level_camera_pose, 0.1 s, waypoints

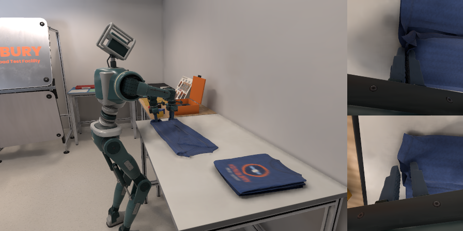R -21 555 1820, -3 99 13, 59 12 -79, 18. L -147 558 1749, 11 99 10, 29 6 -95, 4. Base. Camera 581, 0 28 96, 100 1 0
R495639705497599513559512421018 L463639687511599510529506405004 B500500500

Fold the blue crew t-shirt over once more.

R494638707498599514558513419018 L463640687511599511529507405000
